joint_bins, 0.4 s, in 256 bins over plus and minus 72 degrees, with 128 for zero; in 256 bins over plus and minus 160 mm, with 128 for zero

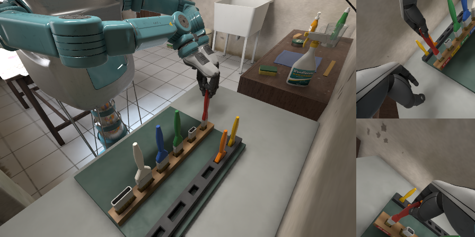R joints 98 7 -98 87 51 -87 100, 556 2 206, 7 -2 -100, 96 -27 8, 0, tips 14 39 123, 16 59 125, 6 45 63. L joints 72 50 -74 115 49 -66 45, 499 166 158, 0 0 -100, -92 38 0, 14, tips 15 -26 124, 15 -68 125, 6 -43 74. Torso joints 328. Base. Camera 714 -502 562, -35 66 -67, 89 45 -3

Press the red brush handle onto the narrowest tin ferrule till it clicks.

132 129 133 130 132 124 125 1 128 128 128 128 128 128 128 128 128 128 128 128 129 128 128 128 38 128 128 128 128 128 128 128 128 128 128 128 128 128
